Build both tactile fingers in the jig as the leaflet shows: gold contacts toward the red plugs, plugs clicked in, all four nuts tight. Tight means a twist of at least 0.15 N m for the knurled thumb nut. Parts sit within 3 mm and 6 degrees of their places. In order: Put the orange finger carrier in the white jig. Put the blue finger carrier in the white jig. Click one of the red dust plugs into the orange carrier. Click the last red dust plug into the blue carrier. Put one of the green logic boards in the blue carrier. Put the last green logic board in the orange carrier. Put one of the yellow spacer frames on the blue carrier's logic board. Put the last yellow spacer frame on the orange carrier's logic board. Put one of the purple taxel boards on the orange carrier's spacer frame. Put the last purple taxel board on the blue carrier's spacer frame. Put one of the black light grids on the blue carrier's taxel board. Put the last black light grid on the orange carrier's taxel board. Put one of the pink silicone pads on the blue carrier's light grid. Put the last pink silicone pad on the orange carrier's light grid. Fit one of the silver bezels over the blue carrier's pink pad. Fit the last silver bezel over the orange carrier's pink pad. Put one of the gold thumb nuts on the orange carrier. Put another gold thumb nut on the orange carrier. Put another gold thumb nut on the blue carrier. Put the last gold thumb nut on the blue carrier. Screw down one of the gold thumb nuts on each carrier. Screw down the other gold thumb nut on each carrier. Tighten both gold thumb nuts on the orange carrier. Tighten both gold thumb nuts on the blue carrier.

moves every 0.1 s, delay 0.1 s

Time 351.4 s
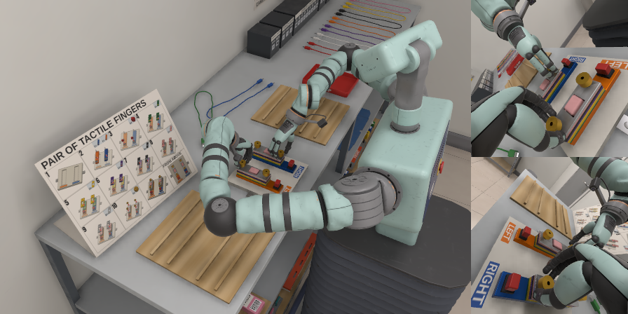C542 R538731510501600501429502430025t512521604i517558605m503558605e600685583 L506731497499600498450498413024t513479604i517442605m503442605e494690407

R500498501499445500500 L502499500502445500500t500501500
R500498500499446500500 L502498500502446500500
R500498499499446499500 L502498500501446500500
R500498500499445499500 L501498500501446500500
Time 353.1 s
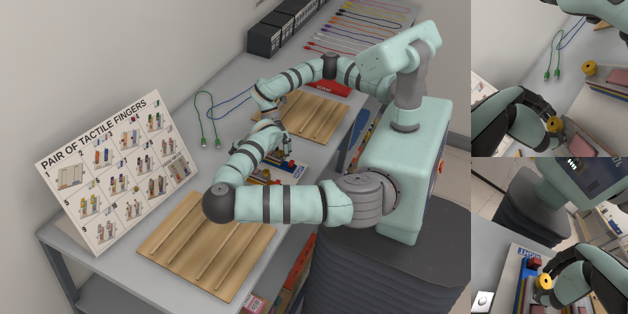C542 R538731511500600500550500413026t512520604i517558605m503559605e582688572 L506731498500600500571500430026t513480604i517441605m503442605e493683413

R501499499500501500500 L501498500500502499500
R501499499500503500500m500495500 L501498500500503500500i500504500m500505500
R502498500500508500500t500503500i500496500m500497500 L501499500500508500500t499500500i501500500m501500500
R502499500500526500500t501503499i500499500m500500499 L501499499500526500500t500496499i500501500m500500499
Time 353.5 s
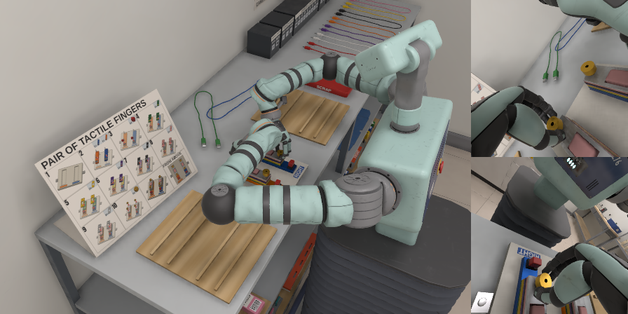C542 R538731510500600500546500411019t512523605i517555605m503554605e583688573 L507731498500600500568500427019t513477605i517445605m503446605e493683412

R502499499500544500500t501507498i500497499m500499499 L501498498500544500500t500497499
R502499499500552500500t502509497i500496498 L500498498501552500500t500496499i500502500
R502498498500554500500i500495499m500497500 L500498499501554500500t500496499i500503499m500501500e502507488
R502498498500555501500 L500498499501555500500t500496499i500505499
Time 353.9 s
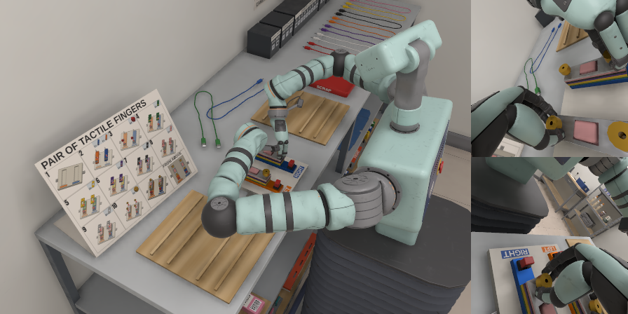C542 R538731511501600501483501401016t511525604i518554605m503553604e596686581 L506731498500600499509499400018t514475604i518444606m503446604e494685403

R502498498499554501500t503508498 L500498499501555499500t500495499i500505498m501502500
R502498497499553501500m500498499 L500498500501554499500t499495498i500506498
R501499497500554500500 L500498500500554499500t499494498m500503499
R501498497500555501500 L501498499500555499500
